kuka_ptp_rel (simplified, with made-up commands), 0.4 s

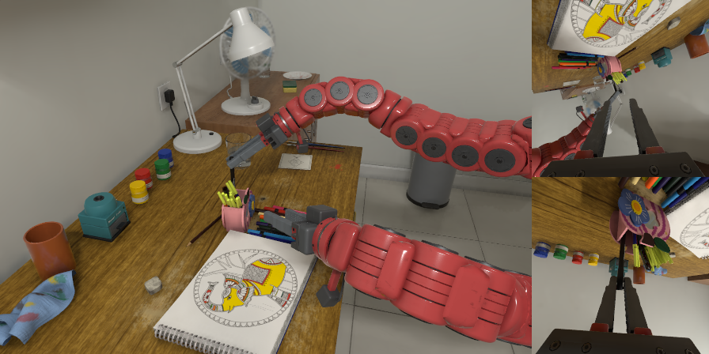R joints -3 24 11 10 44 -23 -40, 889 -181 160, 75 36 -55, -42 91 1, 12. L joints 27 9 -28 27 10 -33 -69, 720 36 183, 68 -66 -30, 73 65 21, 32. Torso joints 552. Camera 595 562 578, 24 -83 -50, -96 -27 -2

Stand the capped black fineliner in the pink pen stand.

R: PTP_REL {A1 0.11, A2 0.05, A3 -0.06, A4 -0.09, A5 0.00, A6 0.05, A7 -0.21}
R: GRIP(0.0)
